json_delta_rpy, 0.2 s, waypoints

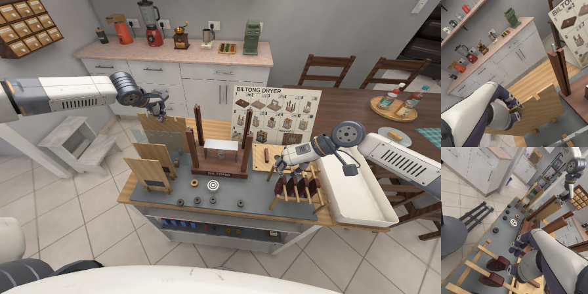R 459 -195 184, 0 0 -100, 0 100 0, 22, tips 15 28 124, 24 65 125, 6 65 125, -10 40 66, -22 39 60. L 636 312 241, 0 -1 -100, -100 0 0, 0, tips 15 -39 124, 25 -53 126, 7 -53 125, -9 -35 64, -21 -41 53. Base. Head 6 50. Camera 128 9 692, 64 7 -76, 11 -99 0

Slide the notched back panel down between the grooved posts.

{"right": {"position": {"x": -0.6, "y": -0.2, "z": 0.2}, "thumb": {"thumb_x": 0.1, "thumb_y": 0.9, "thumb_z": -0.5}, "index": {"index_x": 0.0, "index_y": -0.5, "index_z": 0.0}, "middle": {"middle_x": 0.0, "middle_y": 0.1, "middle_z": 0.0}, "ring": {"ring_x": 0.0, "ring_y": 0.0, "ring_z": 0.1}, "little": {"little_x": 0.4, "little_y": -0.1, "little_z": -0.7}}, "left": {"position": {"x": -1.0, "y": -1.6, "z": 44.6}, "rotation": {"roll": 0.1, "pitch": 0.1, "yaw": 0.0}, "thumb": {"thumb_x": 1.9, "thumb_y": -20.7, "thumb_z": -9.0}, "index": {"index_x": -3.2, "index_y": 10.2, "index_z": -4.1}, "middle": {"middle_x": -1.4, "middle_y": 8.6, "middle_z": -4.6}, "ring": {"ring_x": -0.1, "ring_y": 0.0, "ring_z": 0.1}, "little": {"little_x": 0.2, "little_y": -0.1, "little_z": -0.1}}}
